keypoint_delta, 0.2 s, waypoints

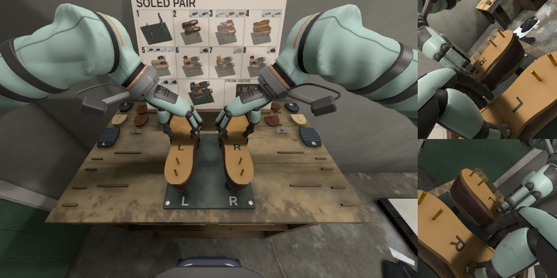R 64 245 222, 0 100 1, -100 0 -2, 35, tips 14 17 104, 18 64 106, 4 64 105. L -64 244 221, 0 100 1, -100 0 2, 38, tips 15 -14 105, 18 -66 106, 3 -65 105. Base. Head 0 33. Camera 415, 0 77 64, 100 0 0

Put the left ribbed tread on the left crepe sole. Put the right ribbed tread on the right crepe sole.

R501499500502500501493499500t498499500i499499500m500500500 L501499500494500500503501500t500500500i500501500m500501500 B500500500 E499499
